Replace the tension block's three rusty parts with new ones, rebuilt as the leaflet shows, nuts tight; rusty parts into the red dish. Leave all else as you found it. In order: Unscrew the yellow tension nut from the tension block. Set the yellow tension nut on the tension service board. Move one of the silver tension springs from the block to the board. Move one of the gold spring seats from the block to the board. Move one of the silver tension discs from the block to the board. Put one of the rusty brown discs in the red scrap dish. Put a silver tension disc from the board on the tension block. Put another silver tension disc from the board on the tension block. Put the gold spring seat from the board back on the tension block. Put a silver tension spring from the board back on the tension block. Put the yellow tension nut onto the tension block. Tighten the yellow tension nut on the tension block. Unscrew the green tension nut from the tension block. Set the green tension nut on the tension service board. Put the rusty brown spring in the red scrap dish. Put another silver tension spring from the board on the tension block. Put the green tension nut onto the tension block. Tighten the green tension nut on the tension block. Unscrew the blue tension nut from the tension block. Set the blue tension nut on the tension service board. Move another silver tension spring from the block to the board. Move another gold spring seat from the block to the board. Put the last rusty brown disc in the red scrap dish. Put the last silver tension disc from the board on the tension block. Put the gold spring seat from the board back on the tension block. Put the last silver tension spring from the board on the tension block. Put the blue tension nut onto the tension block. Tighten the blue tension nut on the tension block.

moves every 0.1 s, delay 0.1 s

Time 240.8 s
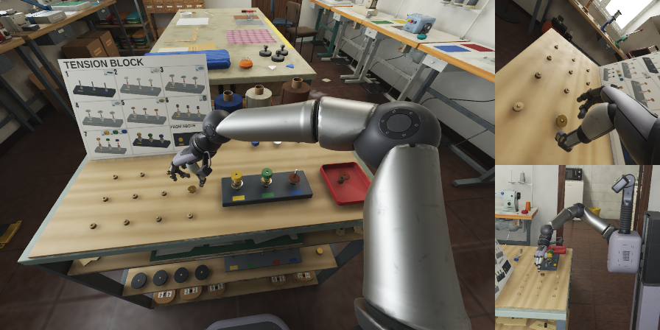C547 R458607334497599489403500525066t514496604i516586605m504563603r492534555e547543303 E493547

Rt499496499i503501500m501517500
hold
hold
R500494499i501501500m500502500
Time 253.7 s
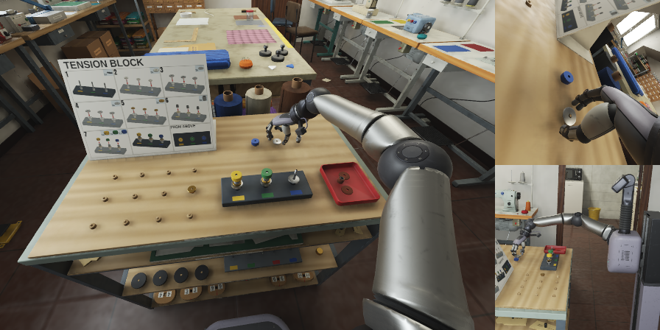C547 R525614388498600501418498557040t513513604i520565606m506566605r492534555e565561305 E493547

hold
R499500499
Rt500504500i500495500m500496500
Rt500505500i500494500m500495500
Ri500494500m500495500
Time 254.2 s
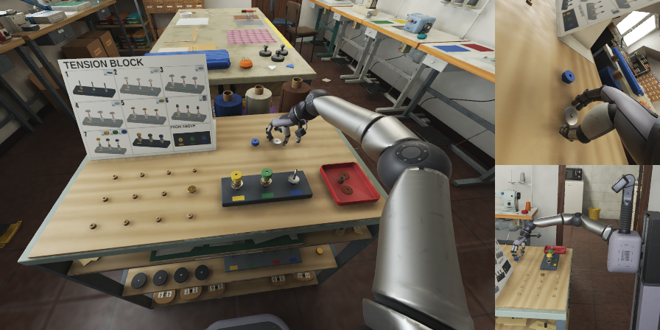C547 R525615388498600501418498557037t513515604i520563606m506564605r492534555e565561305 E493547

Rt500504500i500495500m500495500
Rt500503500m500495500
Rt500503500
Ri499497499m499499499
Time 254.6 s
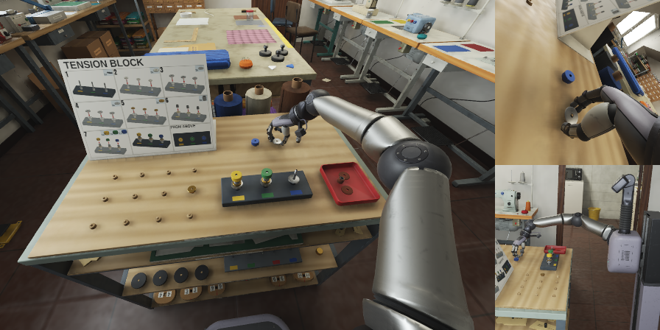C547 R525615388498600501418498557028t513518604i520558606m506558606r492534555e565561305 E493547

Rt500507499i499495499m499498499r500500498
Rt500508499
Rt501509498i500494499m500496499r500500497
R499497499t501509498
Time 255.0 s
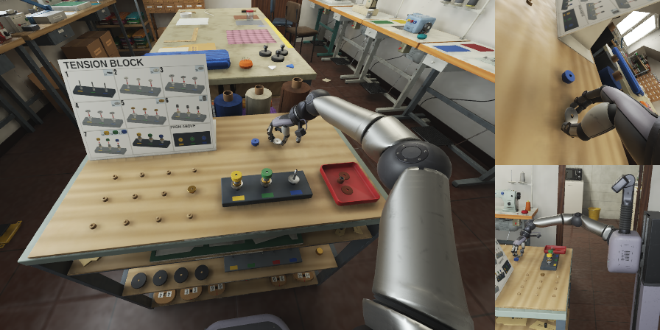C547 R525615388498600501418498557026t513519605i520557606m505558605r492534553e565561305 E493547

R499495499t501509498i499494499m500495499r500500498
R499493499t501510498r500500498
R499492499r500500498
R499490498i499494498r500500498
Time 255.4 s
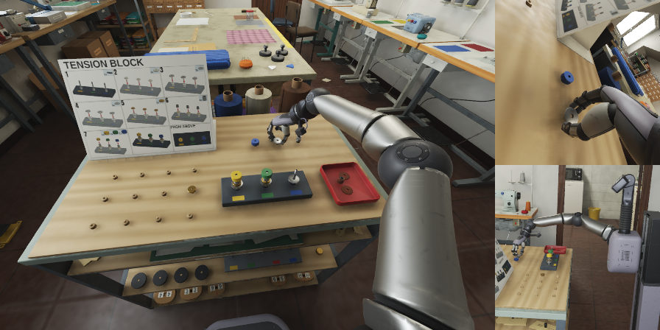C547 R525613388498600501418498557026t513519604i520557606m505558605r492534551e565560305 E493547

R500485491500498500500r500500498
R501480482500497500500t501511498r500501498
R504474467500494500500r500501498
R506471454500493500500i499494499e538480469
